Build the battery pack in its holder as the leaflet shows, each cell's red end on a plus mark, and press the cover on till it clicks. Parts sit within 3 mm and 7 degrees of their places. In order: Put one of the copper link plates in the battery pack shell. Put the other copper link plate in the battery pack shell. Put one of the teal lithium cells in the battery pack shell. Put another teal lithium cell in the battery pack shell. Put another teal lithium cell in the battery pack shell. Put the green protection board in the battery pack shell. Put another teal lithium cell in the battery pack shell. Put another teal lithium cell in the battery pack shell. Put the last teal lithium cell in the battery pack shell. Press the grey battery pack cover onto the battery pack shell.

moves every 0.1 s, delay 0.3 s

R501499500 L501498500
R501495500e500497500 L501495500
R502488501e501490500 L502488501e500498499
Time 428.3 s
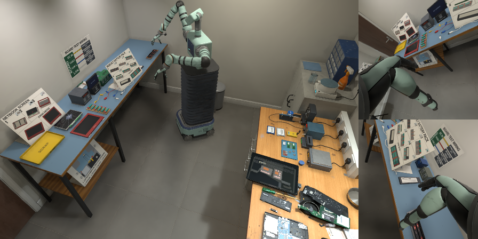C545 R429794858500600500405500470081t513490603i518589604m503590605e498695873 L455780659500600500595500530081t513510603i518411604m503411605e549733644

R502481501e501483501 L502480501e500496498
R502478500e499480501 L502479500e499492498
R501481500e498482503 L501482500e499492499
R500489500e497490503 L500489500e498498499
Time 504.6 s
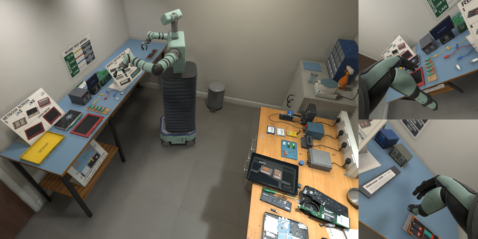C545 R392808853500600501406500533023t513522604i520558606m505557605e483780870 L370770653500600500600500504081t513510603i518411604m503411605e455730613

hold
R501499501
hold
R500499500
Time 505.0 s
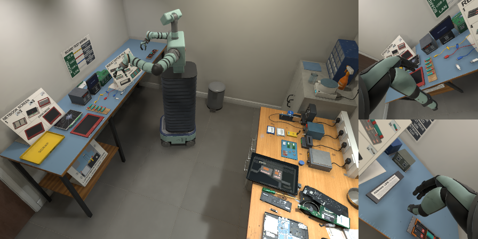C545 R391805847500600500406500533023t513522604i520558606m505557605e479778871 L369770653500600500600500503081t513510603i518411604m503411605e455730613

R500499500
hold
hold
hold
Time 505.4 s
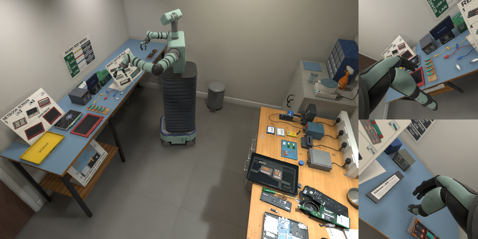C545 R391806847500600500406500533023t513522604i520558606m505557605e479778871 L370770653500600500600500503081t513510603i518411604m503411605e455730613

B501502500
B503507500
B505514500
B507521500
B509527500
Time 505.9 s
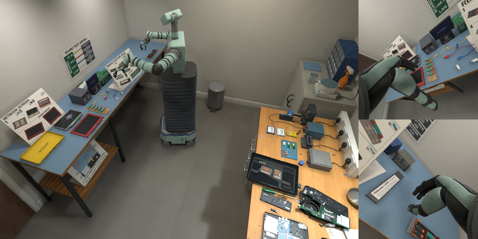C545 R391806847500600500406500533023t513522604i520558606m505557605e478778870 L370770653500600500600500504081t513510603i518411604m503411605e455730613

B511532500
B513538500
B515544500
B517548500
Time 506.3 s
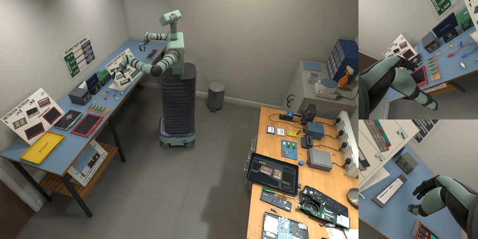C545 R388806839500600500406500533023t513522604i520558606m505557605e476778862 L367770645500600500600500504081t513510603i518411604m503411605e453730604

B519552500
B520556500
B521560500
B522563500
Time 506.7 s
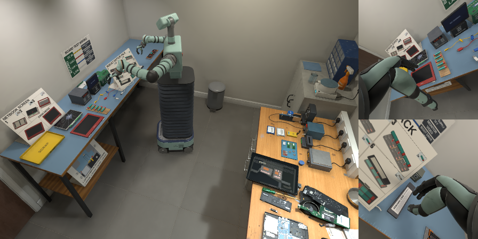C545 R382806820500600500406500533023t513522604i520558606m505557605e470778843 L361770626500600500600500503081t513510603i518411604m503411605e446730585

B523565500
B523566500
B524567500
B524568500
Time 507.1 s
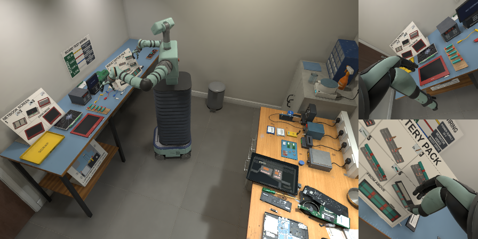C545 R374806793500600500406500533023t513522604i520558606m505557605e462778816 L353770599500600500600500503081t513510603i518411604m503411605e438730559

B524567500
B523566500
B523565500
B522563500
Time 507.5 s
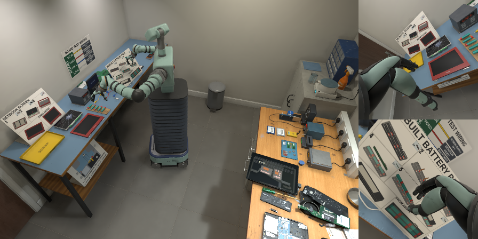C545 R364806763500600500406500533023t513522604i520558606m505557605e452778786 L343770569500600500600500503081t513510603i518411604m503411605e429730529

R501499501 B521561501
B520558501
B519554500
B518549500
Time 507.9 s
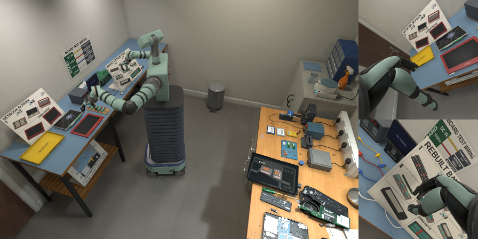C545 R355805734500600500406500533023t513522604i520558606m505557605e443778757 L334770539500600500600500503081t513510603i518411604m503411605e420730500

B516544500
B514539500
B512534500
B510528500
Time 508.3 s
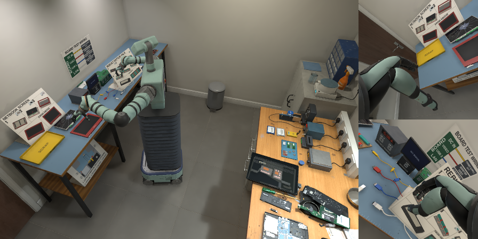C545 R347805709500600500405500533023t513522604i520558606m505557605e435778733 L326770514500600500600500504081t513510603i518411604m503411605e412730475

B508522500
B505516500
B503510500
hold
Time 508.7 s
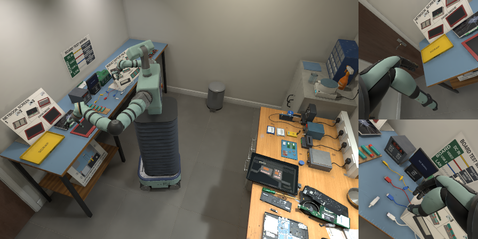C545 R342805693500600500405500533023t513522604i520558606m505557605e431778718 L321770499500600500600500504081t513510603i518411604m503411605e407730460

hold
R500501500
R493507487
R486515473
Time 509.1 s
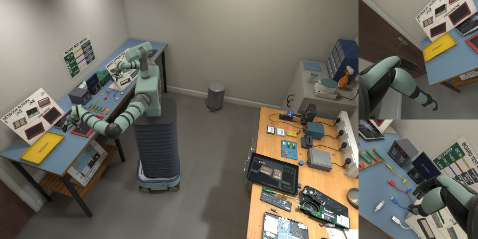C545 R341805688500600500405500533023t513522604i520558606m505557605e429778713 L320770494500600500600500504081t513510603i518411604m503411605e406730455

R482519464
R480521460
R480522460
R480522460
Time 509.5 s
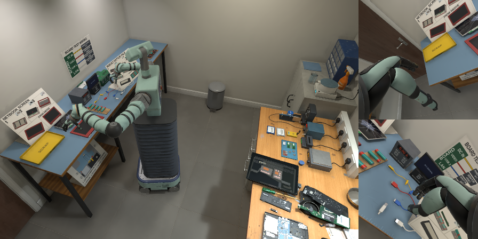C545 R338810684501600500406501533023t513522604i520558606m505557605e424781711 L320770495500600500600500504081t513510603i518411604m503411605e406730455

R480522461
R481523461
R481524461
R481525462
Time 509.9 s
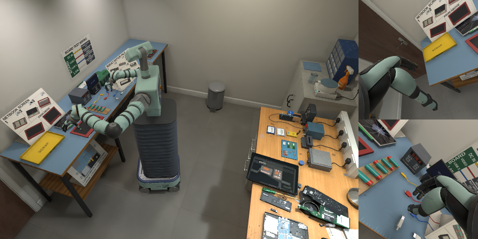C545 R330819668501600500406501533023t513522604i520558606m505557605e410792701 L320770495500600500600500504081t513510603i518411604m503411605e406730455

R481526462499500501500
R482526465
R488526477
R495524489
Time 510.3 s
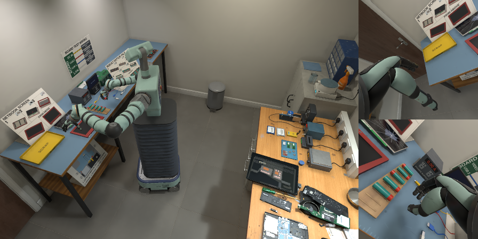C545 R321829651501600500406501533023t513522604i520558606m505557605e399800687 L320770495500600500600500504081t513510603i518411604m503411605e406730455

R500514497
hold
hold
hold
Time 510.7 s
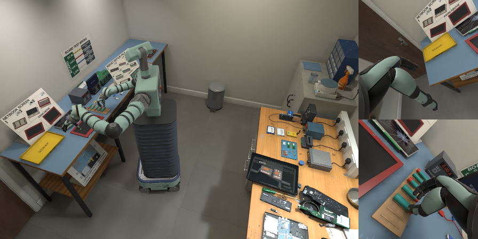C545 R314841638501600500406501533023t513522604i520558606m505557605e394803677 L320770495500600500600500504081t513510603i518411604m503411605e406730455

R500507500
R500515499
R500514499
R501510500
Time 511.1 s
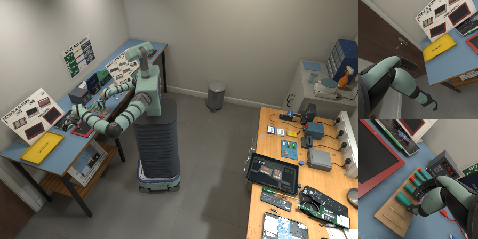C545 R314844637500600500405500533023t513522604i520558606m505557605e394804677 L320770495500600500600500504081t513510603i518411604m503411605e406730455

hold
R502504501500501500500t500503500i500496500m500498501
R500503501t500505500i500494500m500496501
Ri500494500m500496500
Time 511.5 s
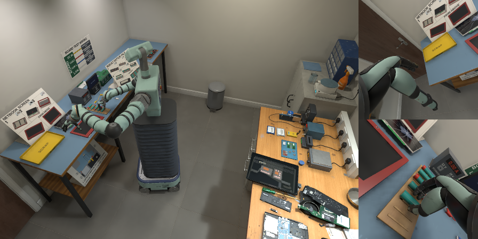C545 R313849637500600500406500533023t513522604i520558606m505556605e395804676 L320770495500600500600500504081t513510603i518411604m503411605e406730455

Rt500502500i500494500m501500500
Rt500499500i500494500
Rt500504499i500498499m500499500
Rt501509498i499497498m500496499
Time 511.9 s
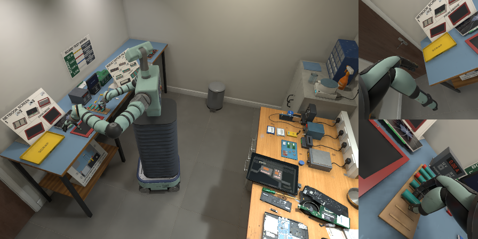C545 R313850637500600500406499534016t512524605i520553606m505552605e395805675 L320770495500600500600500504081t513510603i518411604m503411605e406730455

Rt501511497i499496498
R501498501
R501493501m500496499
R501487501
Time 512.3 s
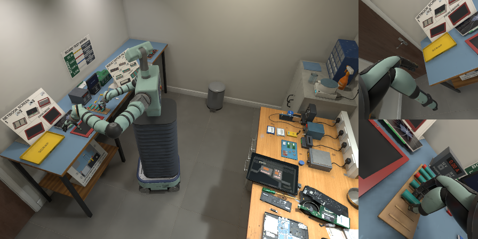C545 R313850637500600500406500534015t513524605i520551606m505552605e395805675 L320770495500600500600500504081t513510603i518411604m503411605e406730455

R502478501t501508498i499495498m499495498e497496504
R504469504e497495507
R512465514
R521465524
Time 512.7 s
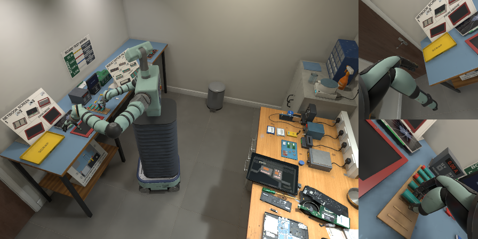C545 R313848637500600500406500534014t513525604i521552606m506552606e395805676 L320770495500600500600500504081t513510603i518411604m503411605e406730455

R526467530
R528468532
R529470533e523487528
R528473533
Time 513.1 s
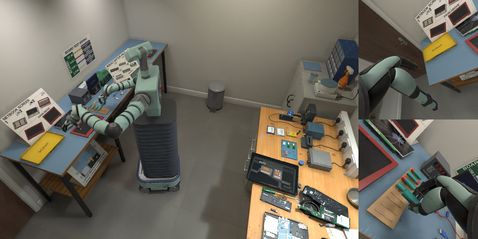C545 R317836641499600500406499533014t513525604i520551605m505551605e398803682 L320770495500600500600500504081t513510603i518411604m503411605e406730455

R527475531
R524478527
R514487516
R505495506
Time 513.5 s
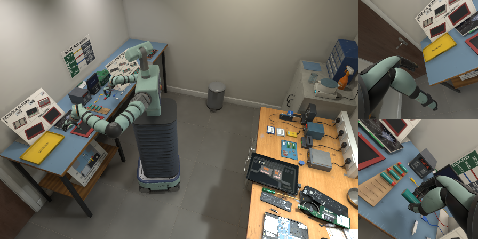C545 R329822655499600500406499533014t513525604i520551605m505551605e409798694 L320770495500600500600500504081t513510603i518411604m503411605e406730455

hold
hold
hold
B499495499
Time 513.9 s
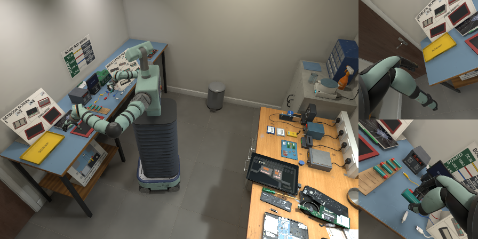C545 R336815664499600500406499533014t513525604i520551605m505551605e415794700 L320770495500600500600500504081t513510603i518411604m503411605e406730455

B497485496
B495474494
B493464492
B490455490
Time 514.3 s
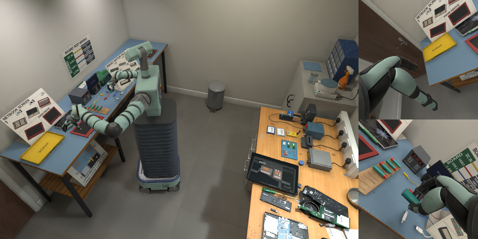C545 R336815664500600500406500534014t513525604i520551605m505551605e415794701 L320770495500600500600500504081t513510603i518411604m503411605e406730456

B488448488
B488442486
B487438485
B486437485
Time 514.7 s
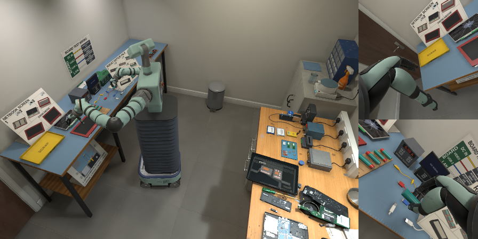C545 R341815682500600500407500536014t513525604i520551605m505551605e421794717 L320770513500600500600500501081t513510603i518411604m503411605e405730472

B486436485
B486437485
B487441486
B489447488
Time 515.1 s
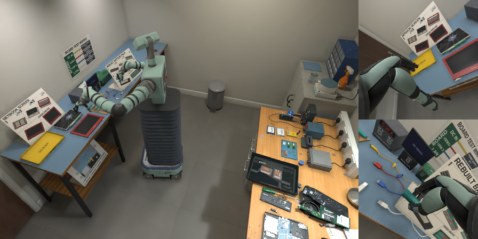C545 R349815709500600500408500540014t513525604i520551605m505551605e431794744 L322770542500600500600500497081t513510603i518411604m503411605e406730500

B490454489
B492462491
B494472493
B496482496
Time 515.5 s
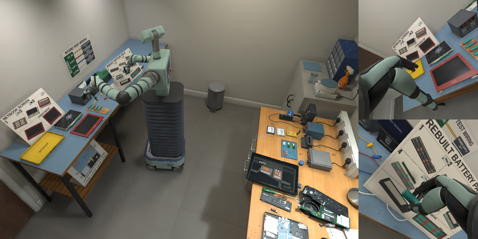C545 R361816744500600500410500544014t513525604i520551605m505551605e443794770 L326770578500600500600500492081t513510603i518411604m503411605e407730527

B498492498
B500493499
B499485497
B498474494
